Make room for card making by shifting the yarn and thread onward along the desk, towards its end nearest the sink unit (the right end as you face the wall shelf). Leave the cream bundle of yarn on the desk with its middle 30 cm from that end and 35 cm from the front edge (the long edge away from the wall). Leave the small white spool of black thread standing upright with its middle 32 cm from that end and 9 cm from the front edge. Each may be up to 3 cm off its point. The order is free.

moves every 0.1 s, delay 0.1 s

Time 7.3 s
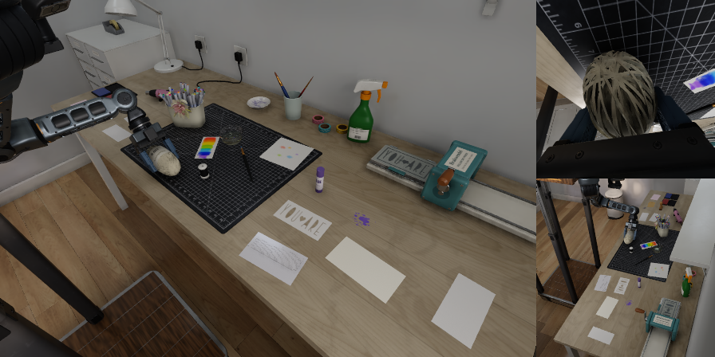C542 R405650438542582462567500575076e311598403

R501479498
R505471497500500500496e498496506
R509466495e501497509
R512467493500500500496e503499511
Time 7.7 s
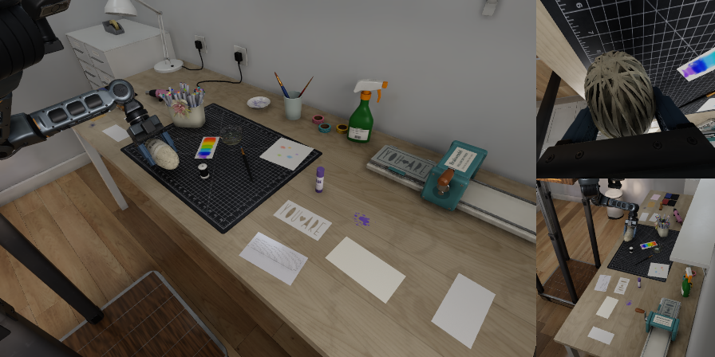C542 R406641438542583463566500575073e310596404

R513473493
R509484495500500500496
hold
R500498499500500499496
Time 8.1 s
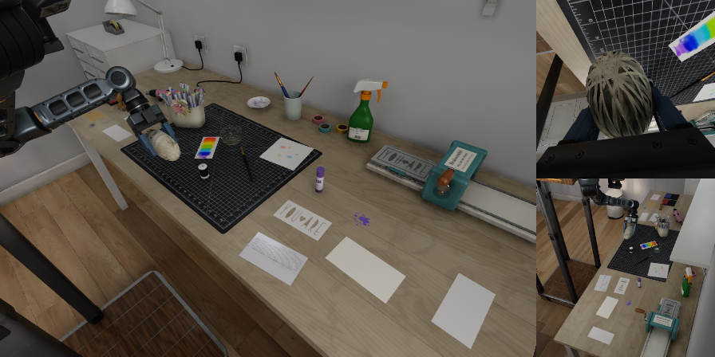C542 R410632436542583463566500575070e311596409

hold
R500498499500500500496
hold
R500499499500500500496
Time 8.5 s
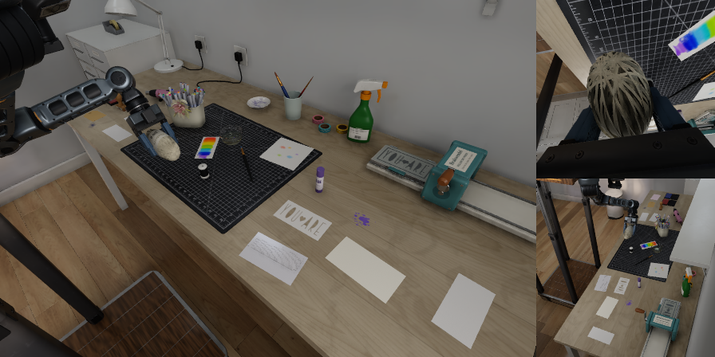C542 R410632436542583463566500575067e311596409

R502499498
R513498493500500500496
R527498487
R540498482500499500496e525518513
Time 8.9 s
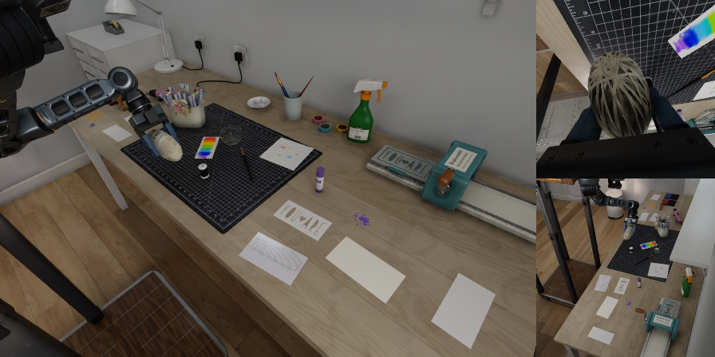C542 R414632434542583463566500575065e312596410

R547498478e533523514
R551498476500499500506e537523515
R552498477e541523515
R552497477500498499506e544523513
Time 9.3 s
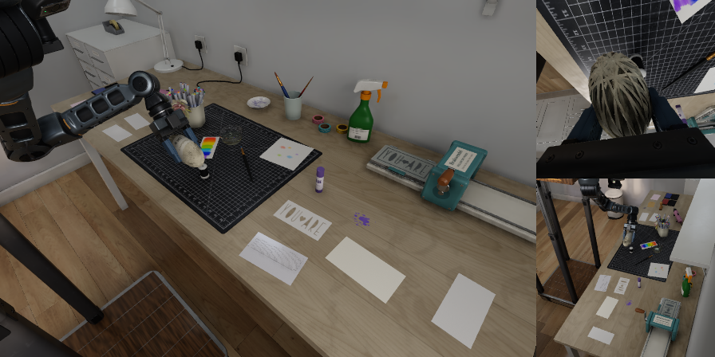C542 R434632425542583463565501576063e325605416

R552497477e546523511
R552498477501498499506e549522508
R552498477501498500500e552520504
R552498477500498500500e554519500
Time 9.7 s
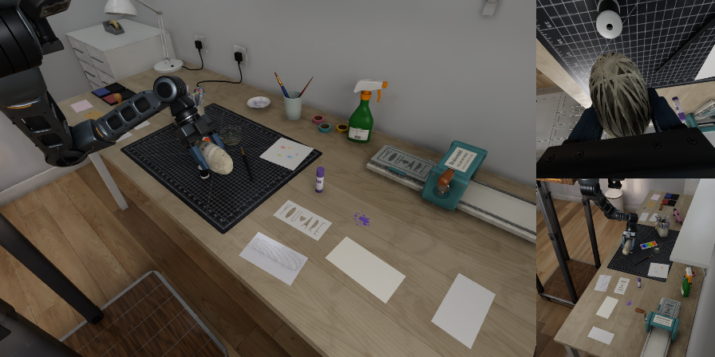C542 R456632416544583464564500577062e345614420

R552498477500498500506e555517496
R552498477
R552497478501498499500
R550497479501498499506e552512484
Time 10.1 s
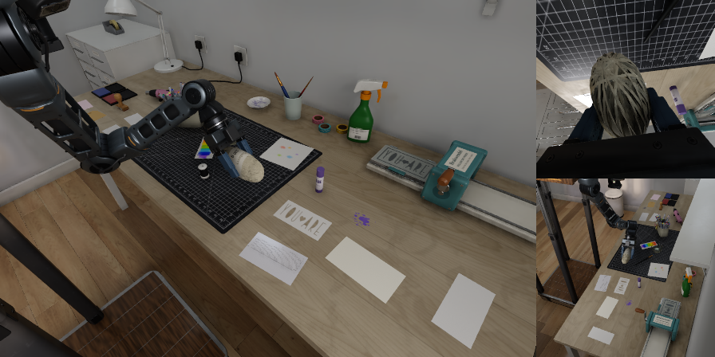C542 R478632405544583465562501578061e369621419

R547498480500498499500e547507488
R547499480500498499500e541497504
R548498481e540489519
R550497480500498499506e543485522
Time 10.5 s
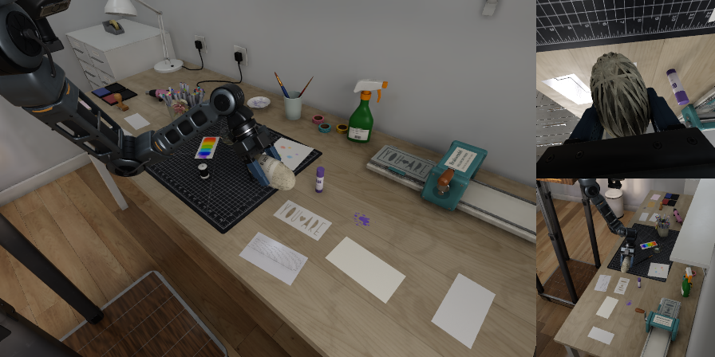C542 R498632396545583466560501580060e389623417

R552497479500498499500e546482519
R553496478e548480515
R553496478500498498500e549479511
R553496479
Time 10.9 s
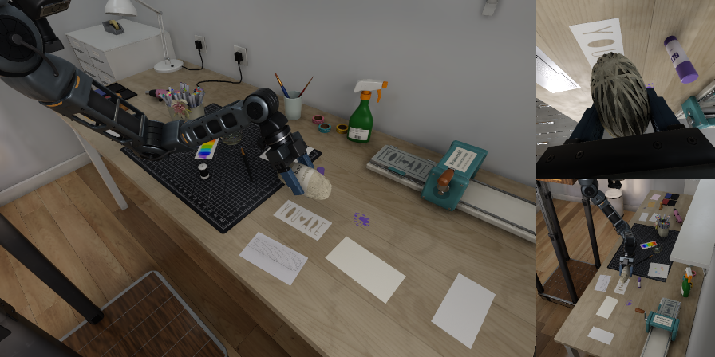C542 R520632387545583467558501581059e409616425

R553496479500498499500
R553496479500498499500
R553496479500498499500
R553496479500498499500
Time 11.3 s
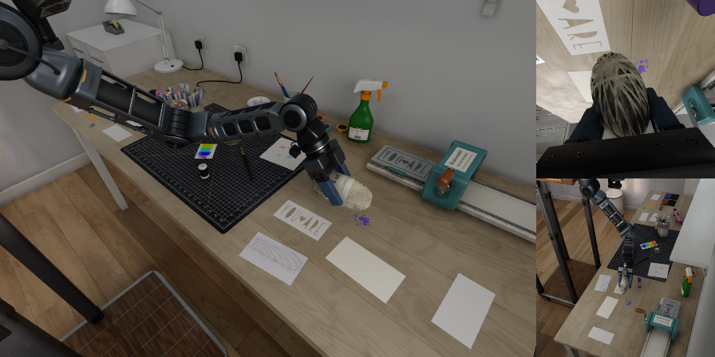C542 R542632377546583468556501583059e429606425

R553496479
R553499480500498499500
R552504481
R544513484500498498500
